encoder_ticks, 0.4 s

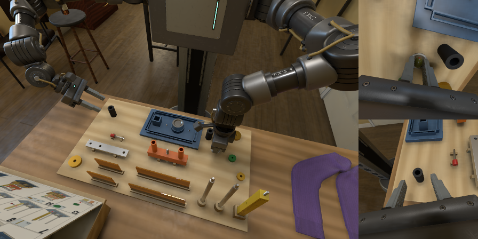R joints 88 64 -108 103 -49 39 -151, 429 -303 885, -19 72 -67, 97 26 1, 53. L joints 99 23 -124 112 -59 -3 85, 462 188 826, 0 0 -100, -100 1 0, 18. Torso joints 705. Base. Camera 829 128 1442, -59 -14 -80, -26 96 2
3051,2781,820,3214,1485,2488,331,53,3180,2310,642,3325,1373,2018,3017,18,705,0,0,2048

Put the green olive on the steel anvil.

3051,2781,820,3215,1485,2488,332,53,3193,2313,648,3336,1365,2027,3024,16,705,0,0,2048
